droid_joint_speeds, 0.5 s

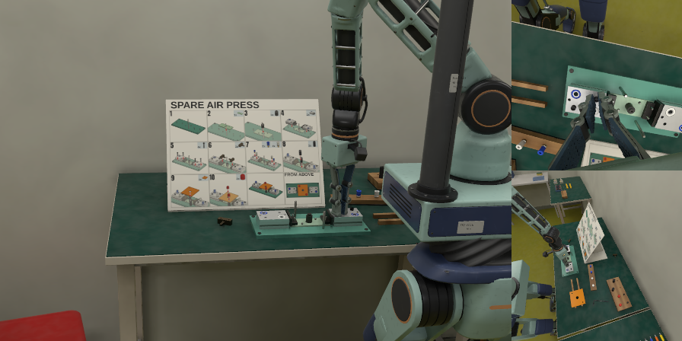R joints -77 41 -44 136 68 28 129, 297 191 57, 2 -2 -100, -45 89 -2, 8. Torso joints 357. Base. Camera -1107 630 649, 93 -15 -33, -15 -99 3

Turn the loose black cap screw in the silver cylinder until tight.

[0.01, 0.00, 0.00, 0.00, 0.00, 0.00, -0.02, 0.83, 0.000, 0.000, 0.000, 0.000]
